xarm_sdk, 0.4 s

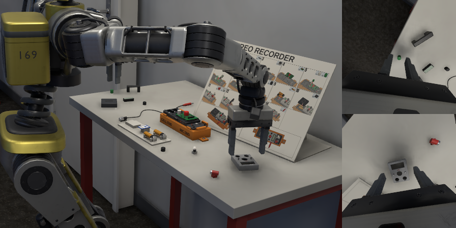R 482 -265 51, 0 0 -100, -99 13 0, 76. L 292 483 51, 0 0 -100, 48 -88 0, 33. Base. Camera -181 -1461 615, 32 89 -33, 94 -33 4
right.set_servo_cartesian([481.8, -264.5, 51.1, 180.0, 0.1, -97.3])
right.set_gripper_position(588)
left.set_servo_cartesian([292.2, 482.7, 51.4, -179.8, 0.0, 28.9])
left.set_gripper_position(254)
base.move(0.0, 0.0, 0.0)

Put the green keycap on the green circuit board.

left.set_servo_cartesian([291.3, 481.3, 49.5, -179.7, 0.0, 28.9])
base.move(-0.1, 0.0, 0.0)
